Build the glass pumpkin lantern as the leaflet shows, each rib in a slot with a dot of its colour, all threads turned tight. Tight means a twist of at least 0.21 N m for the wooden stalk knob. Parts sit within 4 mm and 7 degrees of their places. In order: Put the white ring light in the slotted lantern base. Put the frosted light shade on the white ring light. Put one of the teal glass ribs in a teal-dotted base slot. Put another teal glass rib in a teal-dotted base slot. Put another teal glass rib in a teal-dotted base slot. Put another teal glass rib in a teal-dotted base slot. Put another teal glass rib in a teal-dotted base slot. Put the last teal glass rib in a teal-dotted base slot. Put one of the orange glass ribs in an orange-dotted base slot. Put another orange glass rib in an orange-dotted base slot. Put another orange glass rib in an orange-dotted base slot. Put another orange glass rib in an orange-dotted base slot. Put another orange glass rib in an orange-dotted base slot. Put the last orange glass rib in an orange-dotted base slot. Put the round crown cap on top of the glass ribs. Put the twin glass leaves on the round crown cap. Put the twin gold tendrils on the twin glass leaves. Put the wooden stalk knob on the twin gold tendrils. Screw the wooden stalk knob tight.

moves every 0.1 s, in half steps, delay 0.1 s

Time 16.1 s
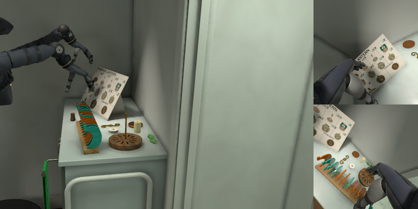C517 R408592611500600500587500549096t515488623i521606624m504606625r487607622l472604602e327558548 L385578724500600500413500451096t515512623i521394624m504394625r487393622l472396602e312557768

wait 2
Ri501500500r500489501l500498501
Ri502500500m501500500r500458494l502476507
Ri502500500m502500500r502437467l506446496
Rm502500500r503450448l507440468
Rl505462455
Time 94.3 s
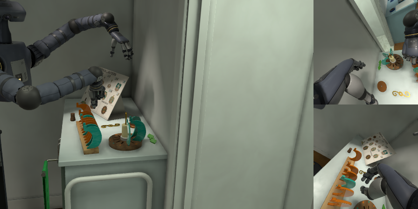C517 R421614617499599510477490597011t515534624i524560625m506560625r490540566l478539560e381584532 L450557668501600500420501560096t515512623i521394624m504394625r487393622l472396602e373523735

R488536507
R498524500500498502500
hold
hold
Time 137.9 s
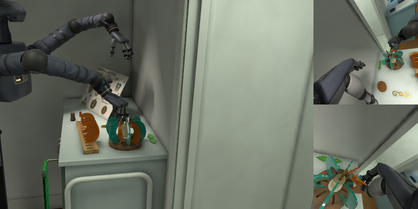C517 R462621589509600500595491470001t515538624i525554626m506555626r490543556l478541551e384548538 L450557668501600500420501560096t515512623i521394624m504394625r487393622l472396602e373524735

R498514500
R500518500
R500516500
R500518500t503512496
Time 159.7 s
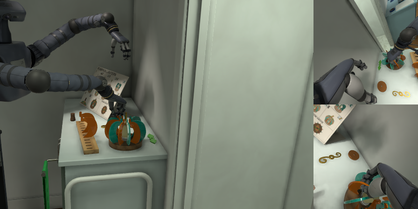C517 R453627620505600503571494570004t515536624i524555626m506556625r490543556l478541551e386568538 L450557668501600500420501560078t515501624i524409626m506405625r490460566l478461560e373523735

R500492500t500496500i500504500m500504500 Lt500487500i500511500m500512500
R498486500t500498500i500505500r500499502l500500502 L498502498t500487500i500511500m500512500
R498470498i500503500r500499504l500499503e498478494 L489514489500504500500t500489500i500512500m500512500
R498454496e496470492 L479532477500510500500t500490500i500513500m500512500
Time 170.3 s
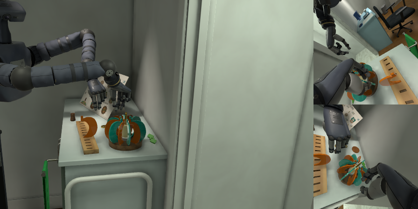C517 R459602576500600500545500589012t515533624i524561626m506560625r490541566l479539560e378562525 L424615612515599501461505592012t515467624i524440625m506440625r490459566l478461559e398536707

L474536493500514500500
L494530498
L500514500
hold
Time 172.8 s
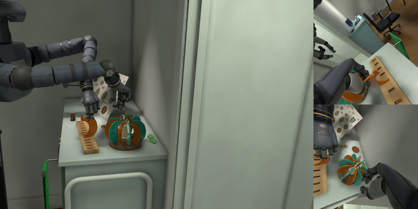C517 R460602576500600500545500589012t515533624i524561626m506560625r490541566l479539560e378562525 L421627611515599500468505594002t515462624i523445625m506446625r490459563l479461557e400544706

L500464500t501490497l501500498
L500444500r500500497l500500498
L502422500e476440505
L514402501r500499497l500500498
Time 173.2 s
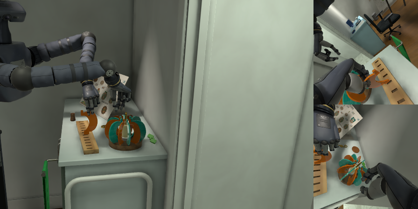C517 R460602576500600500545500589012t515533624i524561626m506560625r490541566l479539560e378562525 L421617611515599500468505594002t515462624i523445625m506446625r490459560l479460555e397535707

L528394501
L550398500r500499498l500499498
L570410501
L590428502500502500500r499499498l500499498
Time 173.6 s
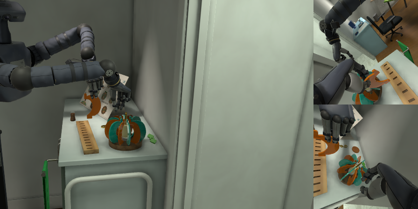C517 R459602576500600500545500589012t515533624i524561626m506560625r490541566l479539560e378562525 L429594611515599500467505594002t515462624i523445625m506446625r490458557l479459552e394529709

L602442501e519524479
L606450501500502500500e522524465
L606454501e524526453
L606458501500502498500e523526441
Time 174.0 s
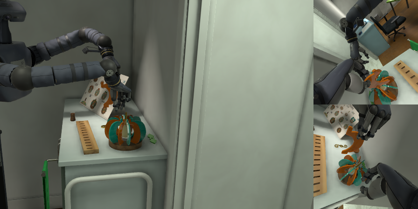C517 R460602576500600500545500589012t515533624i524561626m506560625r490541566l479539560e378562525 L452581611514599499469505595002t515462624i523445625m506446625r490458556l478459551e399535701

L604462501500502498500e522528427
L596482501e518528421
L586504502500500498500e514532415
L568532503e512540427
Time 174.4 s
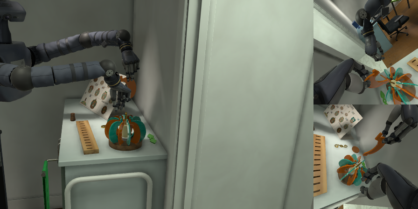C517 R460602576500600500545500589012t515533624i524561626m506560625r490541566l479539560e378562525 L474576611514599499470505595002t515462624i523445625m506446625r490458556l478459551e403542683

L548560502500500498500e510546449
L530566503e507540476
L514554503
L504532504
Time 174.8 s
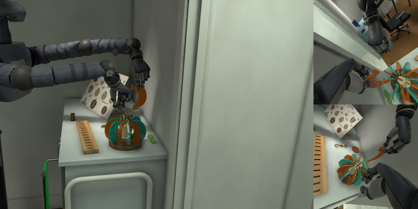C517 R460602576500600500545500589012t515533624i524561626m506560625r490541566l479539560e378562525 L483588611514599499471505596002t515462624i523445625m506446625r490458556l478459551e405551676

L500512502
Lt500491497r500499500l500499500
hold
hold
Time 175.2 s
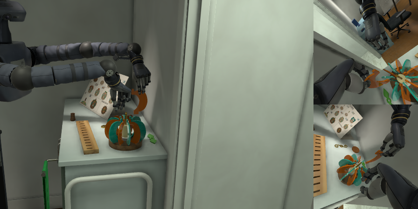C517 R460602576500600500545500589012t515533624i524561626m506560625r490541566l479539560e378562525 L483591612515599499471506595002t515462624i523445625m506446625r490457556l478458551e405552677

L500510500500502500500
L500528502498508502500
L500556500498508502500
L500580498500506500500
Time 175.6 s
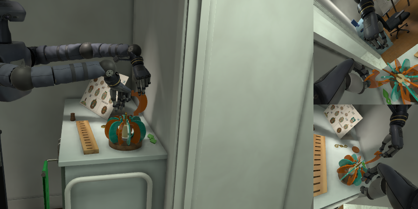C517 R459602576500600500545500589012t515533624i524561626m506560625r490541566l479539560e378562525 L483596612514599498474506596002t515462624i523445625m506446625r490457556l478458551e406556676

L500592500500504500500
L500592502
L500578500e502538496
L500556500e498524496
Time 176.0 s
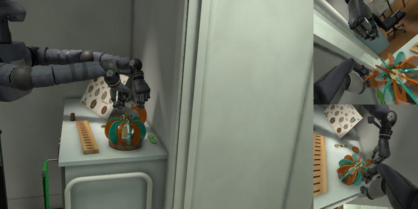C517 R460602576500600500545500589012t515533624i524561626m506560625r490541566l479539560e378562525 L484616612514599497476506597002t515462624i523445625m506446625r490457556l478458551e406566676

L498528500
L498510500
hold
hold
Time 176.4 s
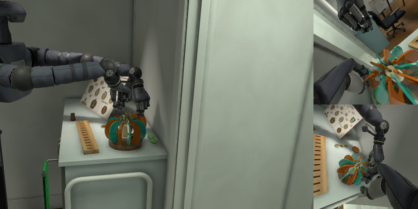C517 R460602576500600500545500589012t515533624i524561626m506560625r490541566l479539560e378562525 L484622611514599497476506597002t515462624i523445625m506446625r490457556l478458551e406568676

hold
L500504500
L500512502
L498518502
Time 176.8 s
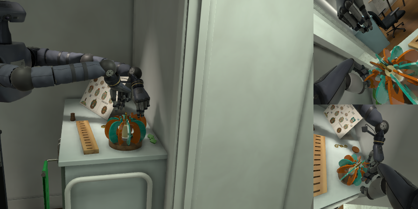C517 R460602576500600500545500589012t515533624i524561626m506560625r490541566l479539560e378562525 L484622611514599497476506597002t515462624i523445625m506446625r490457556l478458551e406569676

L500518502
L500518500
L500518498
L498518498
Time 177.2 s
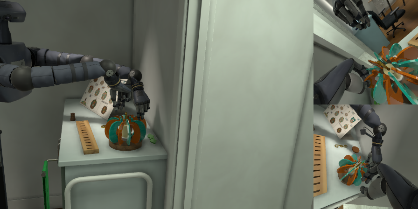C517 R459602576500600500545500589012t515533624i524561626m506560625r490541566l479539560e378562525 L484626612514599497476506597002t514462624i523446625m506446625r490457556l478458551e406572675

hold
hold
hold
hold
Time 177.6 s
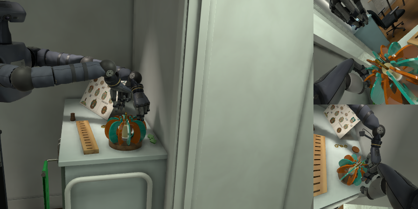C517 R460602576500600500545500589012t515533624i524561626m506560625r490541566l479539560e378562525 L484628611514599497476506597002t514462624i523446625m506446625r490457556l478458551e406572675

hold
L500498500500498500500t500495499i500503499m500502499
Lt499500500i500501500m500501500
Lt500501500i500498500m500499500
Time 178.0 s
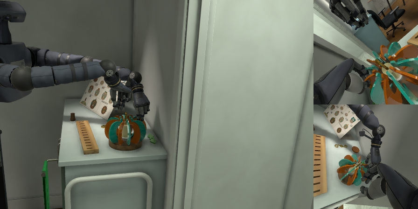C517 R460602576500600500545500589012t515533624i524561626m506560625r490541566l479539560e378562525 L484628612514599497475506597003t514463624i524445625m506445625r490457556l478458551e406572675

L498498500t500502500i500497500m500497500
L498494500t500502500i500497500
L500490502
L498478502t501501500i500498500m500497500r500501502l500500502
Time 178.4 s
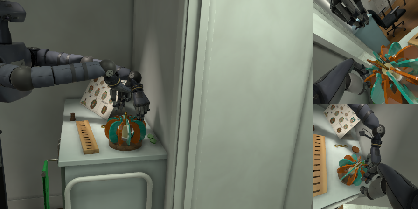C517 R460602576500600500545500589012t515533624i524561626m506560625r490541566l479539560e378562525 L484627612514599497475506597008t514465624i524442625m506442625r490457556l478458551e406571676

L498466504i500498500r500502506l501502505
L500460504t501501500r500501504l501504505
L498462502l501502505
L498478500r500502503l500500503
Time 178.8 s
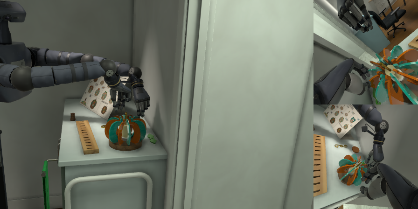C517 R460602576500600500545500589012t515533624i524561626m506560625r490541566l479539560e378562525 L484619612514599497475506597011t515466624i524440625m506440625r490459561l478461556e406567678

Lr500502504l500500503
hold
L500500500r500500502
L500498502t500505500i500495500m500496500
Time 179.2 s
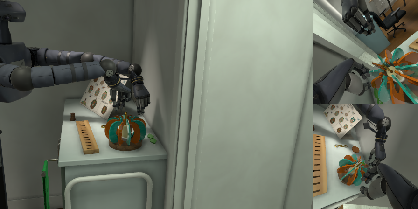C517 R460602576500600500545500589012t515533624i524561626m506560625r490541566l479539560e378562525 L483618612514599497475506597012t515466624i524440625m506440625r490461565l478461559e406566678

L498486510500496500500t500513500i500487500m500487500r500499501
L495476526500490502500t500520500i500479500m500480500r500499501
L493484554500480504500t500525500i500475500m500475500e500466572
L490500583500470506500t500526500i500474500m500474500
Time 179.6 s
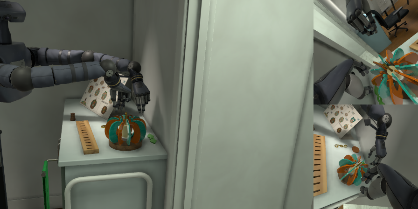C517 R460602576500600500545500589012t515533624i524561626m506560625r490541566l479539560e378562525 L483614618513599499467505594052t515486625i524419626m506419625r490460566l478461559e406562687

L487516601500462506500t500524499i500479500m500474500
L485530605500458508500t500517498i500487499
L487534605498458508500i500492498e474476585
L487536605498460508500e474476573
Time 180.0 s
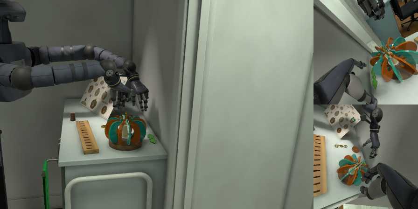C517 R460602576500600500545500589012t515533624i524561626m506560625r490541566l479539560e378562525 L480620641508600502440503580096t515511623i524399626m506394626r490460566l478461559e402556709

L487536605498460506500
L485540603498458506500t500501500
L487552597496462506500i500497499
L488564587496466506500e480520543
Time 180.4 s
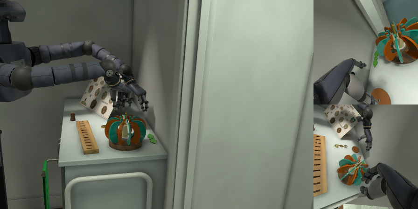C517 R459602576500600500545500589012t515533624i524561626m506560625r490541566l479539560e378562525 L477630664503600501418502558096t515513623i524397625m506393625r490460566l478461559e396554722

L493570562498476504500
L496568534500486502500e497538512
L499556514e500540504
L500540504500498500500
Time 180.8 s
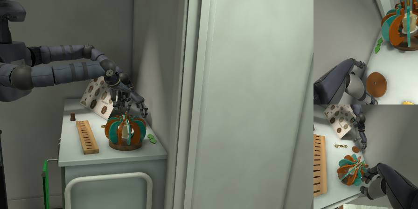C517 R460602576500600500545500589012t515533624i524561626m506560625r490541566l479539560e378562525 L475644673500600500412500547096t515512623i524395625m506393625r490460566l478461559e394562726

L500520500
hold
hold
hold
hold
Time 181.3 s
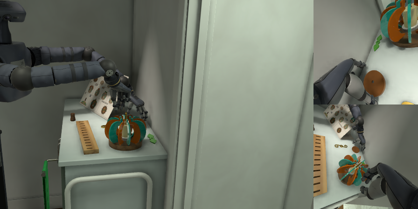C517 R460602576500600500545500589012t515533624i524561626m506560625r490541566l479539560e378562525 L475647673500600500412500547096t515512623i524395625m506393625r490460566l478461559e395564726

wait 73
L500512500
L498526500
L498532500
L500532500
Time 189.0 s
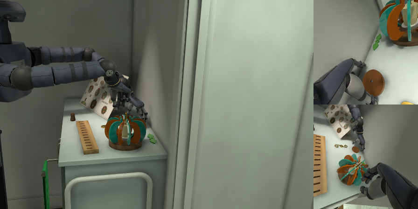C517 R459602576500600500545500589012t515533624i524561626m506560625r490541566l479539560e378562525 L475650674500600500412500547096t515512623i524395625m506393625r490460566l478461559e395566725

L500530498500498500500
L500526500
L500516500
hold
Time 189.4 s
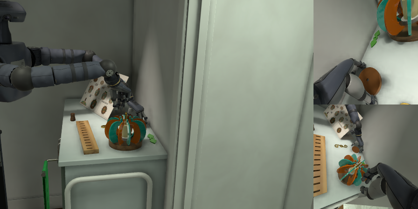C517 R460602576500600500545500589012t515533624i524561626m506560625r490541566l479539560e378562525 L475657674500600500411500546096t515512623i524395625m506393625r490460566l478461559e396570724

hold
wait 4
Lt500487502i500509501m500509500
L500500500500502500500t500483502i500512501m500512500
Lt500486501i500512500m500511500
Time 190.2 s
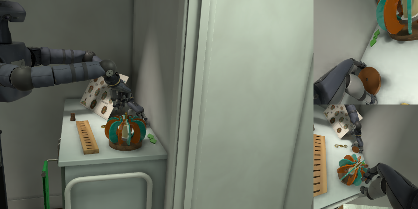C517 R460602576500600500545500589012t515533624i524561626m506560625r490541566l479539560e378562525 L475657673500600500412500547085t515502625i524403626m506401625r490460566l478461559e396570724

Lt500501500i500501500m500499500
Lt501496501m501500500r500500499l501500499
Lt501489502i499503502m500502501r500500497l501500497
Lt501485501i499506501m500505500
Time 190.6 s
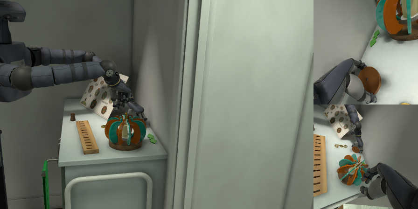C517 R459602576500600500545500589012t515533624i524561626m506560625r490541566l479539560e378562525 L475657673500600500412500547084t515501625i524403626m506402625r490460565l479461558e396570724

Lt500488501i499507501r500500497l501500497
L500500500t500488501i500509501m500507500r500500497l501499497
L500498500
L498494500r500500497l500500498
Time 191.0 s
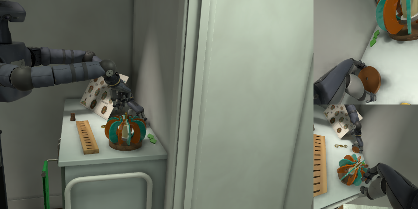C517 R460602576500600500545500589012t515533624i524561626m506560625r490541566l479539560e378562525 L475657673500600500412500547082t515500625i524403626m506403625r490460561l479460555e396570724

L498482500t500487501l500500498
L500466498r500499497l500500498
Re500498500 L500438492e496464508
L497416486e494448508
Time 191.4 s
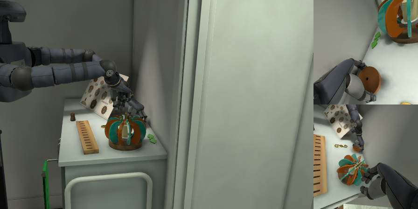C517 R460602576500600500545500589012t515533624i524561626m506560625r490541566l479539560e378562525 L475649673500600500412500547081t515500625i524404626m506404626r490459558l479460552e395565725

L494400466i499508501r500499499l500499499
L491396446
L490406424
L487420407t501487501r499499499l500499499e516450455
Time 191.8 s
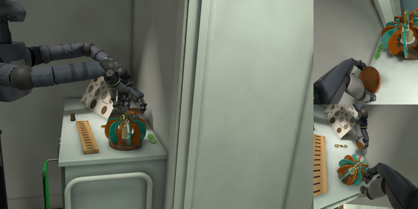C517 R459602576500600500545500589012t515533624i524561626m506560625r490541566l479539560e378562525 L474628662501600500412501547081t515500625i524404626m506404626r490458557l479459551e395554724

L487434395e521456441
L487442391e523464433
L485446389e520466427
L485444389e516466423
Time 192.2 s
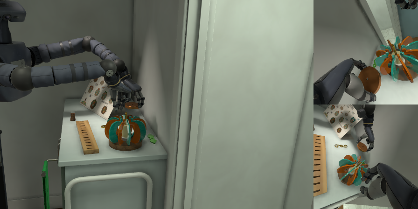C517 R460602576500600500545500589012t515533624i524561626m506560625r490541566l479539560e378562525 L471614638500600500412500547081t515500625i524404626m506404626r490458556l478458551e400545709

L485448389e514474419
L485458391e512482417
L485480401e510492421
L488504420e509504433
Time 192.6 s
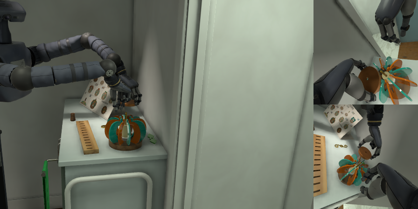C517 R460602576500600500545500589012t515533624i524561626m506560625r490541566l479539560e378562525 L467606614500600500412500547081t515500625i524404626m506404626r490458556l478458551e402541691

L494526452e508514456
L497536480
L500526496
hold
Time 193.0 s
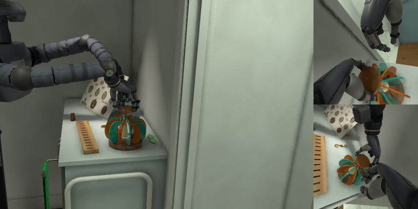C517 R460602576500600500545500589012t515533624i524561626m506560625r490541566l479539560e378562525 L467612607500600500412500547081t515500625i524404626m506404626r490458556l478458551e403544685

hold
hold
hold
hold
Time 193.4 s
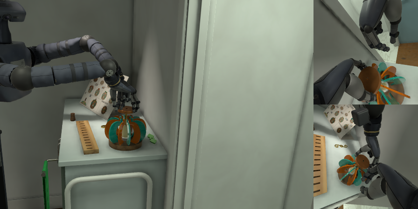C517 R459602576500600500545500589012t515533624i524561626m506560625r490541566l479539560e378562525 L467612607500600500412500547081t515500625i524404626m506404626r490458556l478458551e403544685

L498506502502500498500
L496514502502500496500e502510504
L496516500e504518506
L498516500e504516504
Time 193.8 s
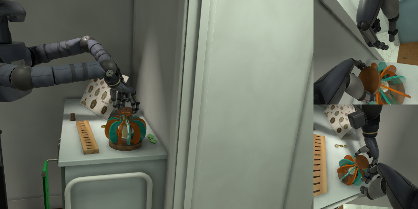C517 R460602576500600500545500589012t515533624i524561626m506560625r490541566l479539560e378562525 L466615607502600501412501547081t515500625i524404626m506404626r490458556l478458551e404546686

Le502508502
L500502500
hold
Lt502487501i498509501r500499500
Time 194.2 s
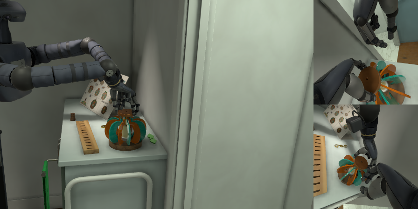C517 R460602576500600500545500589012t515533624i524561626m506560625r490541566l479539560e378562525 L466616607502600501412501547081t515500625i524404626m506404626r490458556l478458551e404547686

L498502500
L498514500
L498528500
L500530500t499487501m501505500
